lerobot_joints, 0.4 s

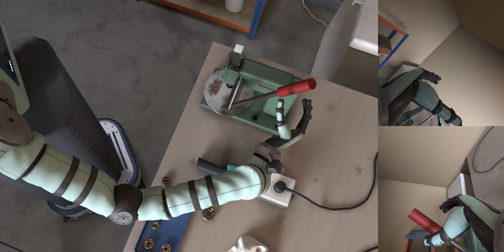R joints 33 44 -1 60 140 -48 60, 635 -385 407, 41 79 46, 87 -19 -45, 67, tips 13 0 104, 17 79 106, 4 79 105. L joints 111 67 -42 126 -136 80 -37, 334 13 792, 30 -95 3, -95 -30 13, 81, tips 13 10 103, 18 -89 104, 3 -89 105. Torso joints 433. Camera 281 -597 1230, 13 30 -95, 92 -40 0
{"right_j1.pos": 33.4, "right_j2.pos": 44.1, "right_j3.pos": -1.1, "right_j4.pos": 60.4, "right_j5.pos": 140.4, "right_j6.pos": -47.6, "right_j7.pos": 59.7, "right_grip.pos": 83, "right_thumb_x.pos": 13.0, "right_thumb_y.pos": -0.5, "right_thumb_z.pos": 104.4, "right_index_x.pos": 17.2, "right_index_y.pos": 78.6, "right_index_z.pos": 105.6, "right_middle_x.pos": 3.7, "right_middle_y.pos": 78.8, "right_middle_z.pos": 105.3, "left_j1.pos": 111.1, "left_j2.pos": 67.3, "left_j3.pos": -42.1, "left_j4.pos": 125.7, "left_j5.pos": -136.2, "left_j6.pos": 79.9, "left_j7.pos": -37.2, "left_grip.pos": 100, "left_thumb_x.pos": 12.7, "left_thumb_y.pos": 10.3, "left_thumb_z.pos": 103.3, "left_index_x.pos": 17.8, "left_index_y.pos": -89.0, "left_index_z.pos": 104.3, "left_middle_x.pos": 3.4, "left_middle_y.pos": -89.5, "left_middle_z.pos": 105.3, "t1.pos": 433.1}

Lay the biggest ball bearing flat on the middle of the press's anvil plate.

{"right_j1.pos": 17.8, "right_j2.pos": 55.8, "right_j3.pos": -5.5, "right_j4.pos": 78.3, "right_j5.pos": 128.1, "right_j6.pos": -30.1, "right_j7.pos": 68.3, "right_grip.pos": 83, "right_thumb_x.pos": 12.9, "right_thumb_y.pos": -0.8, "right_thumb_z.pos": 104.2, "right_index_x.pos": 17.1, "right_index_y.pos": 78.8, "right_index_z.pos": 105.6, "right_middle_x.pos": 3.8, "right_middle_y.pos": 79.0, "right_middle_z.pos": 105.3, "left_j1.pos": 111.0, "left_j2.pos": 67.3, "left_j3.pos": -42.1, "left_j4.pos": 125.7, "left_j5.pos": -136.1, "left_j6.pos": 79.8, "left_j7.pos": -37.2, "left_grip.pos": 100, "left_thumb_x.pos": 12.7, "left_thumb_y.pos": 10.2, "left_thumb_z.pos": 103.3, "left_index_x.pos": 17.8, "left_index_y.pos": -89.0, "left_index_z.pos": 104.3, "left_middle_x.pos": 3.4, "left_middle_y.pos": -89.4, "left_middle_z.pos": 105.3, "t1.pos": 433.1}
